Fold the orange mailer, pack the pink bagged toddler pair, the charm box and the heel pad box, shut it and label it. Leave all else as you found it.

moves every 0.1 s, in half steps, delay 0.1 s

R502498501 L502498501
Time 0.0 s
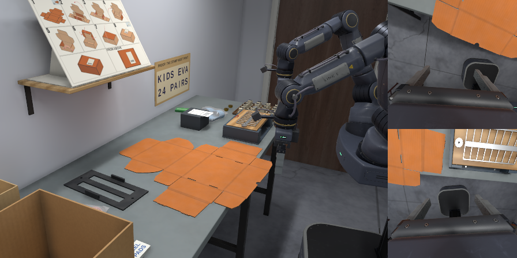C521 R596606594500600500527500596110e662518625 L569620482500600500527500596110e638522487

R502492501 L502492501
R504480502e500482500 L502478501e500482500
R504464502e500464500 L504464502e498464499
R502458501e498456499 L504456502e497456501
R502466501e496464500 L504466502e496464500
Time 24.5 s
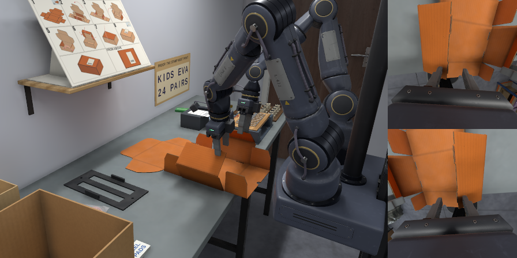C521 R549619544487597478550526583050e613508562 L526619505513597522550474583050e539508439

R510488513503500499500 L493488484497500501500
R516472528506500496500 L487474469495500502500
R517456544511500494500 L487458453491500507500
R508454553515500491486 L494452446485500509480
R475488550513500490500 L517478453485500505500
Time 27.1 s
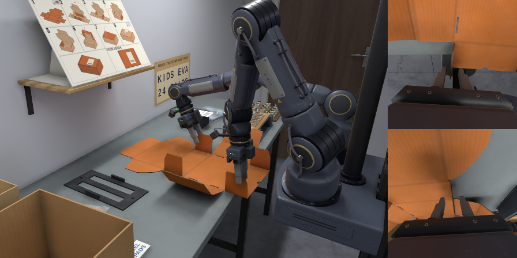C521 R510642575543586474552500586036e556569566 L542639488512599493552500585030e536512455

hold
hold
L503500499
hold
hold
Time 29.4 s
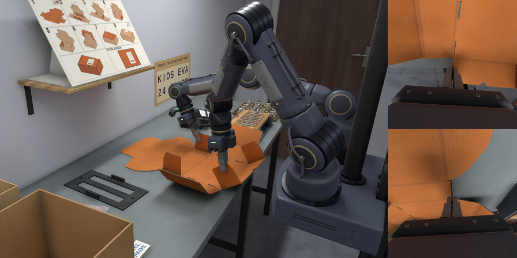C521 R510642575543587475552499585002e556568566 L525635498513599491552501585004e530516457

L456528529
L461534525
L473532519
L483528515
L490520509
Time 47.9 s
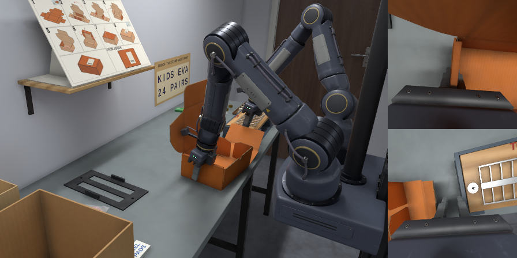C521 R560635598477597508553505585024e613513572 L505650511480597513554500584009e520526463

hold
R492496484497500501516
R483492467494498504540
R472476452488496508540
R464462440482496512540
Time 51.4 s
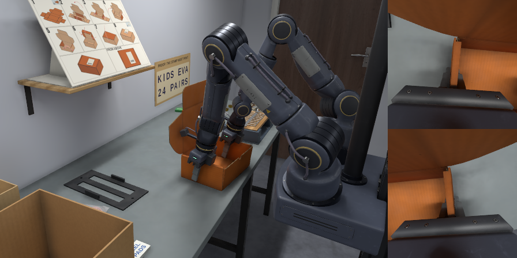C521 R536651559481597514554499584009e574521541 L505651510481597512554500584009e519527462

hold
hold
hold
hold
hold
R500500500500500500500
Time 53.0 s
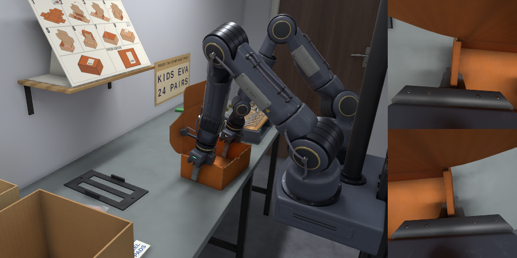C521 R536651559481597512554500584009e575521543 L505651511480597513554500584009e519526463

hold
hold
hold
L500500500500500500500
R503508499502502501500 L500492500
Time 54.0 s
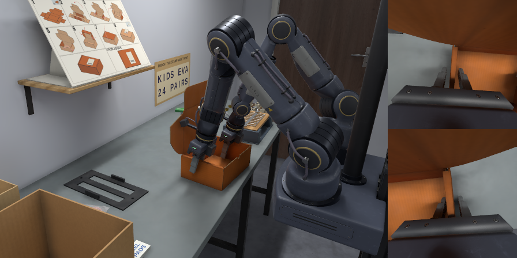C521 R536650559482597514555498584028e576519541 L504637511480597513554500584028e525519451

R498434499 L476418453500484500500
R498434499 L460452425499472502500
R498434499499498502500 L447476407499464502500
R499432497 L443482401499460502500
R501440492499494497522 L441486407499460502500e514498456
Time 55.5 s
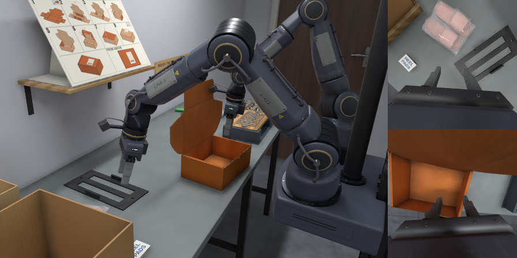C521 R535620547490599504524498597050e598507545 L448625460476597490465501594056e518524434

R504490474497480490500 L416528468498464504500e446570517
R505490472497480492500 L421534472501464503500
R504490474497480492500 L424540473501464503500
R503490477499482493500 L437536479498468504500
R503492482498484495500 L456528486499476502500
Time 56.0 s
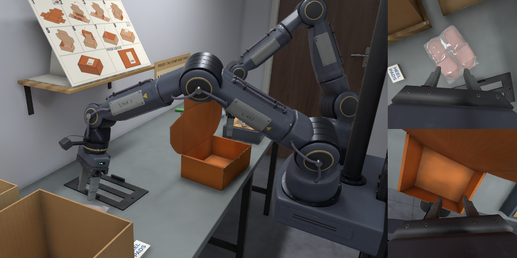C521 R535617539497600501504499600050e597507545 L424634451480596482434500576056e504544439

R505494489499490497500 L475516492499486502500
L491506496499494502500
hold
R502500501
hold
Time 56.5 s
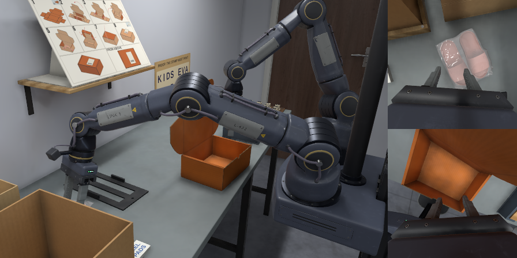C521 R536616536500600500496500600050e596508545 L417638449482596479426500567056e499554442

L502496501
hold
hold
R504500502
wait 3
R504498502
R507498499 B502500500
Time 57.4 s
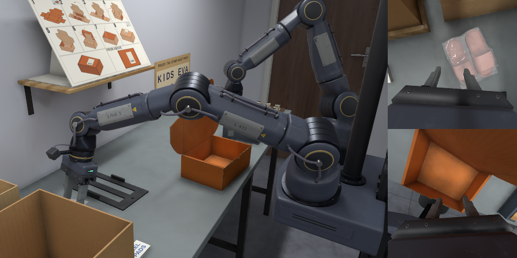C521 R536616537500600500496500600050e596508545 L417638449482596479426500567056e499554442

R512498496 B505501500
R515500495 B508501500
R520500493 B510502500
R525498493 B511502500
R526498489 B513502500
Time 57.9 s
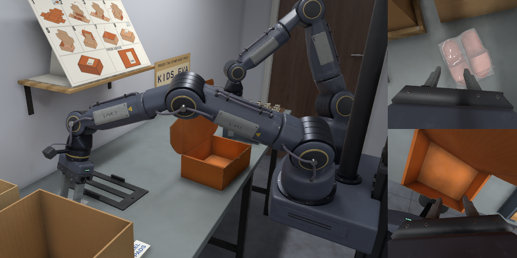C521 R536616537500600500496500600050e595507546 L414638450482596479426500567056e496554443

R529498488 B514502500
R530500491 B515502500
R531500489 B515502500
R531500489 B515502500
R530498491 B514502500
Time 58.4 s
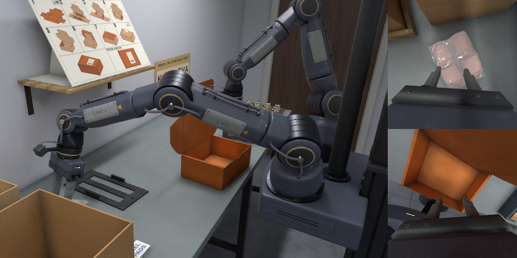C521 R536616537500600500496500600050e593505548 L406638453482596479426500567056e489554446

R527498492 B513502500
R525498491 B512502500
R520498493 B510501500
R516500493 B508501500
R512500496 B505501500
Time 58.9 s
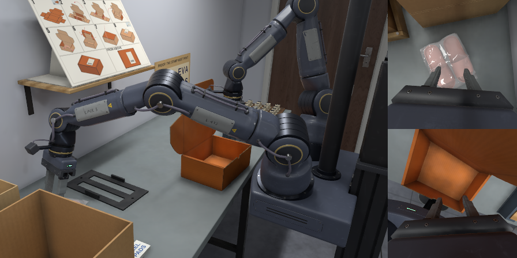C521 R536616537500600500496500600050e591503551 L400638456482596479426500567056e482554449

R507498499 B503501500
hold
hold
hold
L506506500
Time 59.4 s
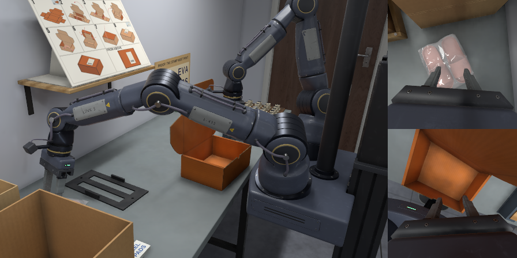C521 R535616537500600500496500600050e591503551 L399638456482596479426500567056e481554449

L509514499
L507516499
L504514500
L502512501
L504510500
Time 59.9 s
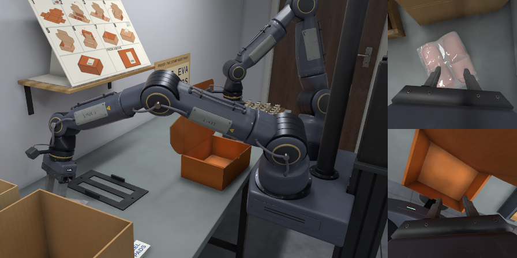C521 R535616537500600500496500600050e591503551 L400642456482596479426500567056e481555449

L516504493500504500500
L531504487501510498500
L550504477501516498500
L565502473502522496500
L574502468500526496500
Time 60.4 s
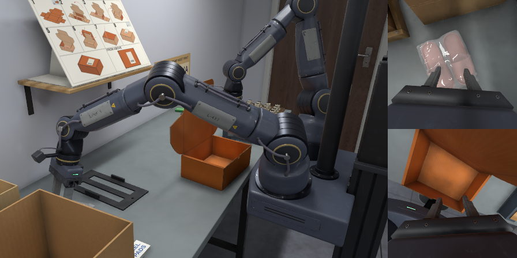C521 R535616537500600500496500600050e591503551 L407643452480596482432499573056e484549445

L573502470500526496500
L574502468500524496500
L576502468502524494500
L573502470502524494500
L574502468500526496500e535470458
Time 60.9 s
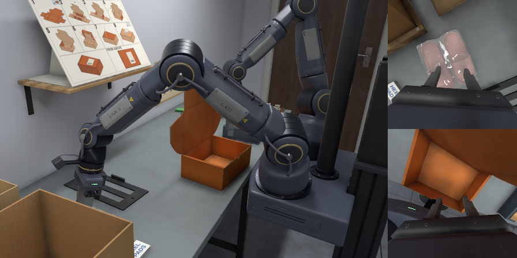C521 R535616537500600500496500600050e591503551 L426643444479597488451500587056e493534434

L574502468500526496500
L571502469502524496500
L559502477502520496500
L541502484499514497500
L523502490
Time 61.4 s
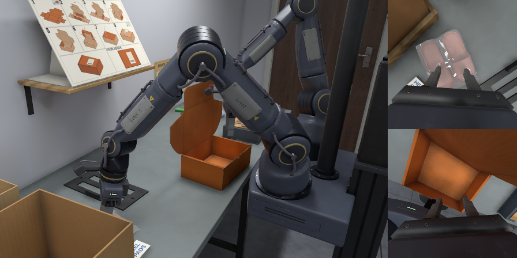C521 R535616537500600500496500600050e591503551 L443643437479598494470499595056e503527424

L510502496499502497500
hold
hold
R500498494500494500500 L516502509499506497500
R495498487500488500500 L531502519500512496500
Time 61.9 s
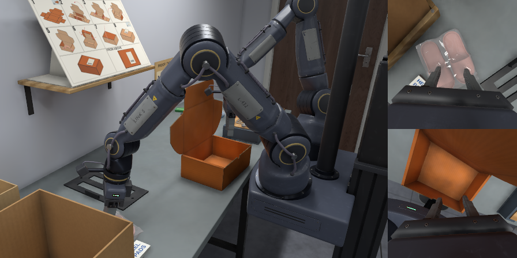C521 R535616536500600500496500600050e591503551 L444643436479598495472499596056e504526423

R491500481500484500500 L545502533500514496500
R486500477500480500500 L553502544500512496500
R485500474500476500500 L558502548498510495500
R485500472500476500500 L558504548
R485500472499476502500 L558504548500502496500
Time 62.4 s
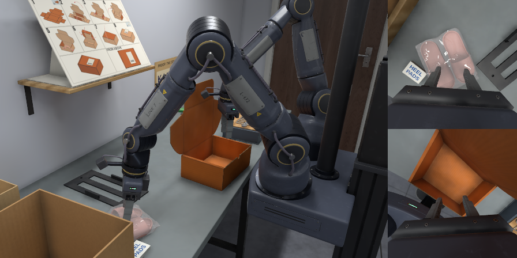C521 R532616530500600500478500597050e587504550 L457643446482598497482500598056e507522426

R487500475499476502500 L559504546500500496500
R485498474500476500500 L559504546500496496500e503490525
R485498472500476500500 L561504547498494495500
R485500472500476500500 L562504545498494495500
R487500475500478500500 L562504545500492494500
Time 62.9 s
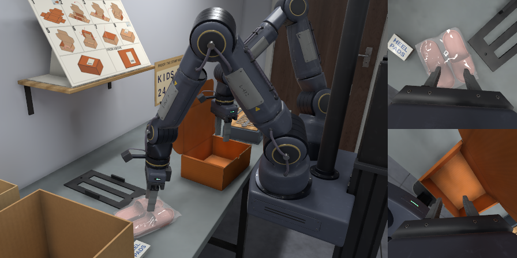C521 R527616523500600500456500590050e581506548 L472643459485599497480499598056e510518433

R489500480500482500500 L550504536500492494500
R492498484500486500500 L539502527498494495500
R491500481500492500500 L524496514497494497500
R484502472499494502500 L511486505499492497494
R470502453499496502500 L496472494502488496500
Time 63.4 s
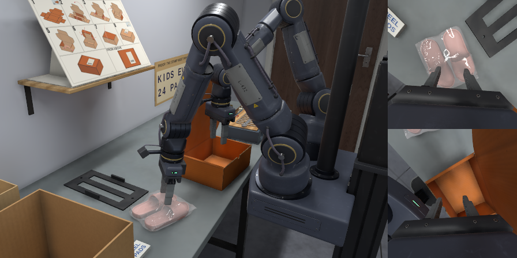C521 R523616517500600500444500583050e577507546 L481643466488599497473500596056e511515439

R456502434500494500500 L485466483502482494500
R449506425500492500500 L469476470502478494500
R448508422500492500500 L456488460504476495500
R448514422497492501500 L450494453504474495500
R450526423497492501500 L448496453502474494500
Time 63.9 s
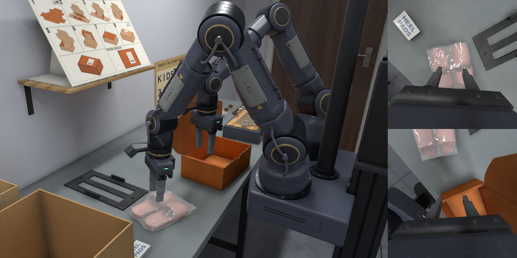C521 R510618498500600500439500579050e565513536 L473637459493600498455499589050e514514433

R458546435500492500500 L450500453502476494500
R466566445500492500500 L452502454502476494500
R476578460499492502500 L462512456502476496500
R484580472499492502500 L470520462502478496500
R490560483499494502500 L483518473501486498500
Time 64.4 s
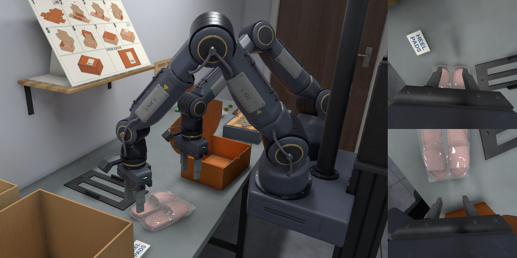C521 R499634483501600500433500574050e550527523 L460639446499600499435500576050e509519428

R495536491 L491512485500492500500
R499516497499498502500 L500506496
L503502499500498500500
R502498501 Le499504491
hold
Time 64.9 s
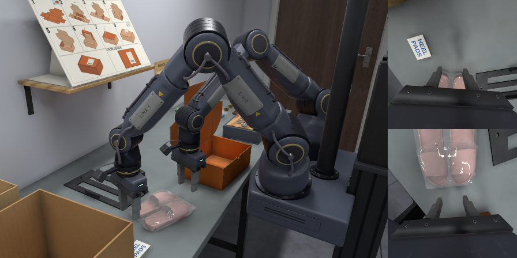C521 R498642481500600500431500572050e546533519 L458642443500600500431500572050e506522427

hold
R502512496500502500500 L501512503500502500500
R499528491 L503526503500504500500
R497536490500502500500 L503534503
R499536493 L505536504
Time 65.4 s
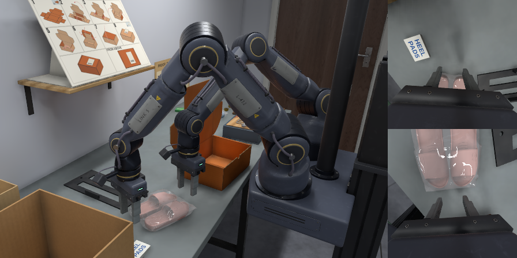C521 R498646480500600500432500573050e545535518 L458646443500600500432501574050e504524427

R500532496500502500500 L507532505
R499526497 L507526505
R499514497 L507514505
R497504497 L508502506
R494500493 L510498506
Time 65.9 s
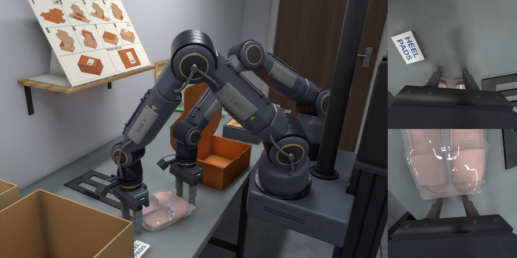C521 R497653479501600500433500574050e542541515 L459653445500600500432501574050e499529428

R493498491 L511498509
R494498493 L510498508
R496496494 L508494508
R499484493 L511482505
R502464490 L516466504
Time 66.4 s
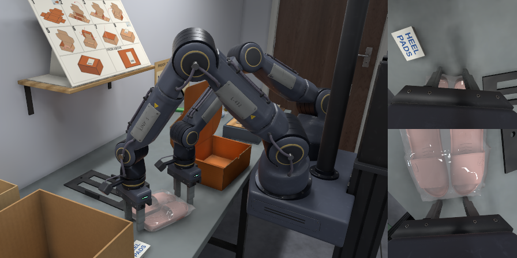C521 R495652477501600501433500574050e541542514 L461651445499600499432500574050e501527429

R510434487 L522440500
R512412486 L524416499
R518404492 L533406505
R526408506497498503500 L539412516
R532428533497494503500 L550432540503496497500
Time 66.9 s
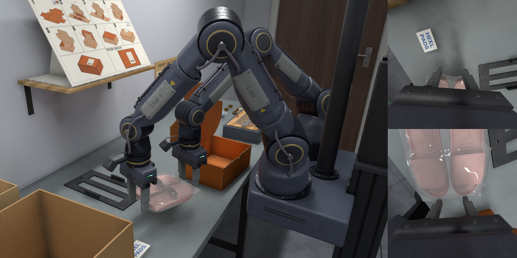C521 R500632477501600501432500573050e550529518 L466631445499600499432500574050e517514427

R538448559497492501500 L558452563503492499500
R540470575497492501500 L562474580501492498500
R541486580497492503500 L561490583502492496500
R541492584497492503500 L561496588503492497500
R539494583497492501500 L561496588503492497500e498496514
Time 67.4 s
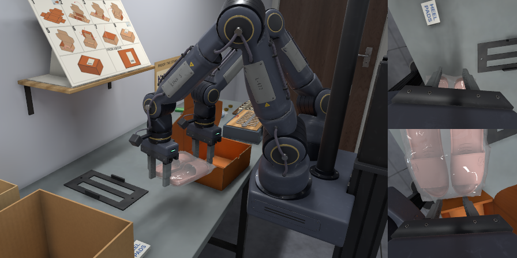C521 R512625498501600500427500568050e560517534 L480624463499600499427500568050e524509431

R541494584499490502500 L563496589503492499500
R541494584499490502500 L563496589503492499500
R541494584497492501500 L563496589503492499500
R539496583497492503500 L561498588503492497500
R539496583497490503500 L563496589503492497500
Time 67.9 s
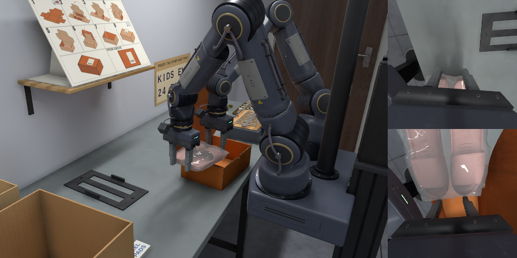C521 R522624519501600501422501563050e569512547 L493624483499600498422500563050e523509436

R541494584499490502500 L563496589503492499500
R539494583499492502500 L561496588503492499500
R540496581499492502500 L559498587503492497500
R538502576497492501500 L556502584503492497500e485510557
R531510567497492501500 L549508574504494500500e486512555
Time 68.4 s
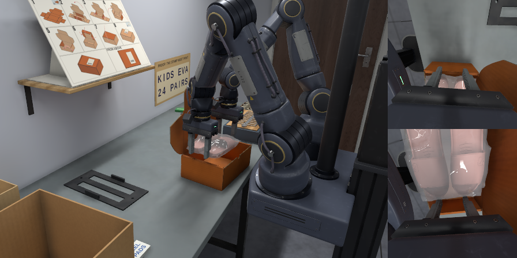C521 R535624545501600500417501555050e585508563 L509624506500600498417501555050e520510453

R516520539 L529520551504496500500
R503526514 L513528527
R495520496 L504518512
R497506492
R497498492498500504500 L506498507
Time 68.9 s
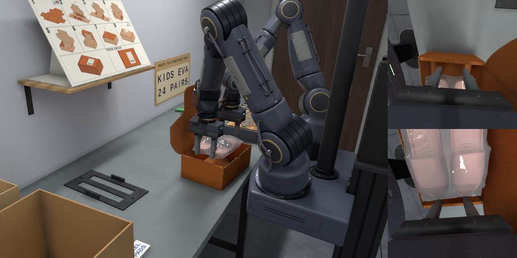C521 R537629552502600500416501554050e584509565 L512629512499600498416500554050e517512461

hold
R497498492
R497500492 L506500507
R497512492 L506510507
R497526492 L505526509
R497546492 L505546509
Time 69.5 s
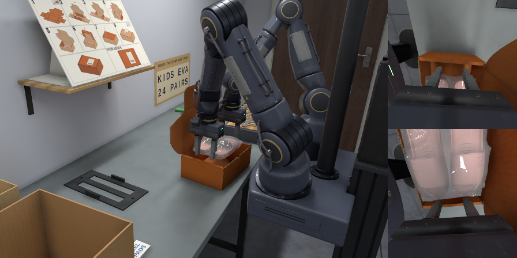C521 R537630552501600500415501553050e583510565 L513630512499600499416500553050e517512461

R497562492 L506562507
R497564492 L506564507
R497558492 L506556507
R497542492 L506542507
R497530492 L506532507
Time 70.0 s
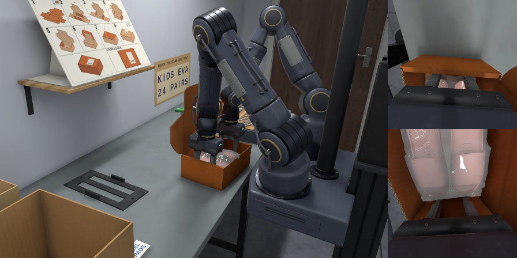C521 R538647552501600500416501554050e568518564 L513646512500600499416500554050e512520475

R496524494 L505526509
R496520494 L504520506
R499510497 L500510500
R503502503 L497500497
R505498504 L498498495
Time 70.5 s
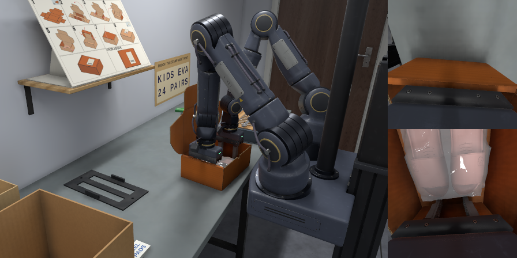C521 R537652552500600500415500553050e564520564 L512652512500600500416500554050e511522479

hold
hold
hold
R502482501 L503482499e496494479
R502460501 L503460499
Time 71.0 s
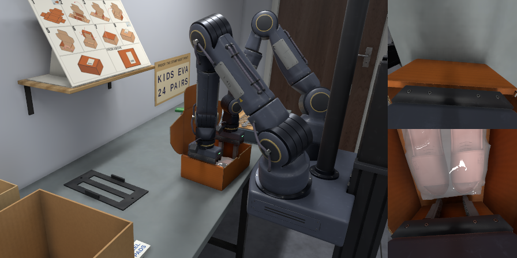C521 R538652552500600500415500553050e564520564 L512652512500600500416500554050e511522478

R503432499 L501430498
R503408497 L503406499
R515398489 L514400493
R524406484 L526408485
R526432485 L527432483
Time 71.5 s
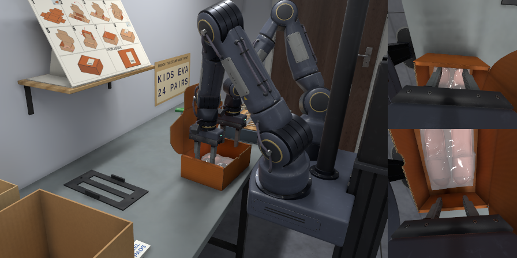C521 R539632552500600500416500554050e583510566 L513632511500600500416500554050e517512461

R521458487 L521458487
R512480492 L511480494
hold
hold
hold
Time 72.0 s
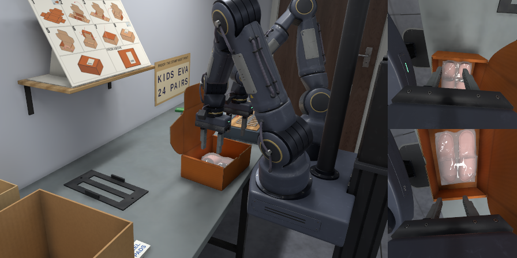C521 R543622549500600500415500553050e595506565 L517621508500600500416500554050e523508453

hold
R502500496
hold
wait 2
B500498502
B498492506
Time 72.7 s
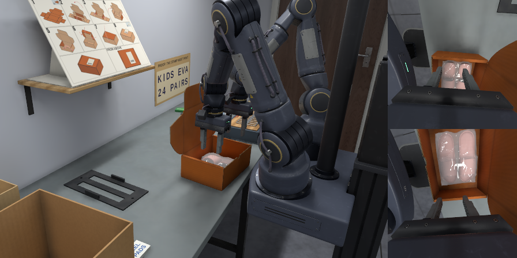C521 R543622549500600500415500553050e595506565 L517621508500600500416500554050e523508453

B495483513
B492474521
B491466528
L504498502 B489458534
B487452539
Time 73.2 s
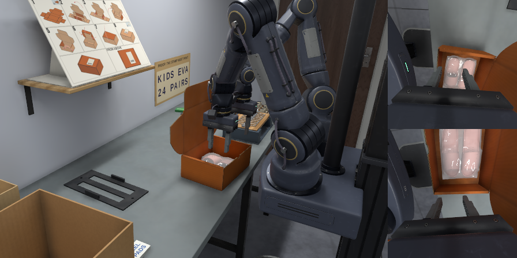C521 R548622554500600500412500547050e598506572 L525621511500600500412500547050e533508456

B486445544
R504498502 B485441547
B484437552
B484435553
B484433554
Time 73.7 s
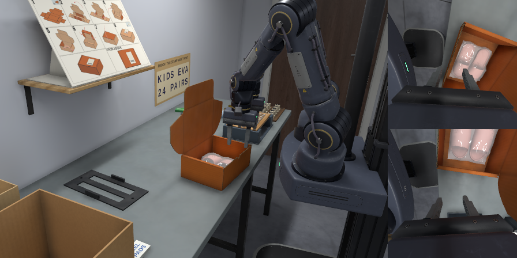C521 R558622568500600500405500531050e604506593 L544621522500600500405500531050e560508468

B484432555
B484435553
B484436551
B485441548
B486446544
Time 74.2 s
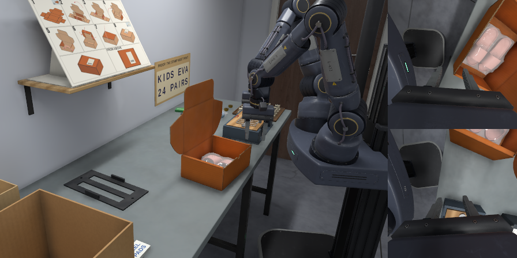C521 R567622586500600499401500511050e606506620 L562621538500600500401500511050e589508488

B487450541
B489457535
B490465529
B492473522
B495481515
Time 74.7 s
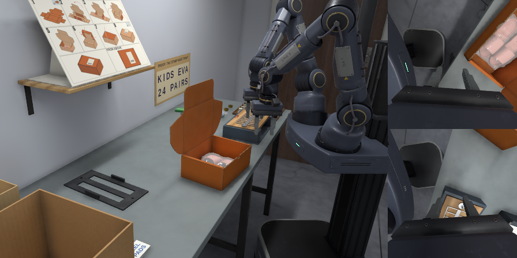C521 R570622598500600499400500497050e605506639 L571621550500600500400500498050e606508506

B498490508
hold
hold
hold
hold
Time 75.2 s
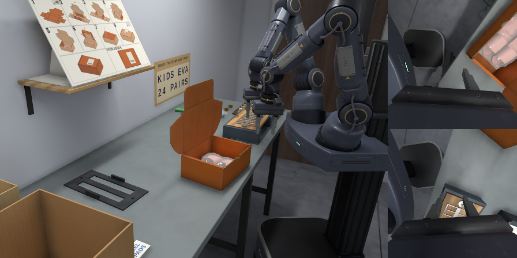C521 R570622600500600500400500495050e604506642 L573621552500600500400500496050e609508510

hold
hold
hold
R493500512499506502500 L493496491500512500476
R482500529498514504500 L485494483500526500500
R466502551497524503500 L479492478500534500500
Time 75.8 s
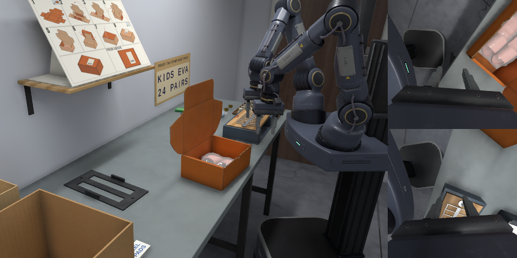C521 R569622602499600499400499499050e605506644 L571621551500600500400500502050e609508508

R455504568496530505500 L478492476500538500500
R447504576495536507500 L476490475500540500500
R447504576495536507500 L478490476500538500500
R447504576495536507500 L478492474500538500500
R446504577495536507518 L476492473499538502500
